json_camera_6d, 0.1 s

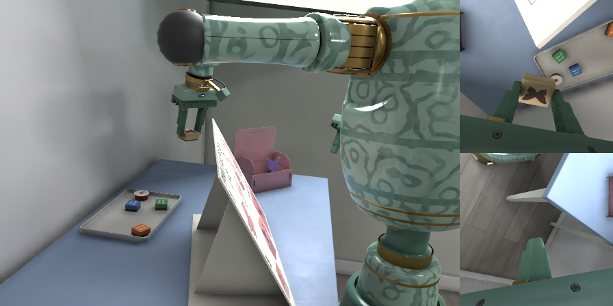R 383 -11 1451, -39 92 3, -74 -30 -60, 0. L -107 -60 1046, -21 88 43, -78 12 -62, 43. Base. Camera 467, 5 -96 -29
{"right": {"position": [0.383, -0.011, 1.451], "rotation": [0.542, 0.263, -0.798, -0.742, -0.297, -0.601], "gripper": 0.000}, "left": {"position": [-0.107, -0.060, 1.046], "rotation": [0.592, 0.470, -0.654, -0.777, 0.117, -0.619], "gripper": 0.043}, "base": [0.000, 0.000, 0.000]}

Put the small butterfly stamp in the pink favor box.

{"right": {"position": [0.383, -0.011, 1.451], "rotation": [0.542, 0.263, -0.798, -0.742, -0.297, -0.601], "gripper": 0.000}, "left": {"position": [-0.057, -0.065, 1.083], "rotation": [0.575, 0.482, -0.661, -0.788, 0.108, -0.606], "gripper": 0.036}, "base": [0.000, 0.000, -0.001]}
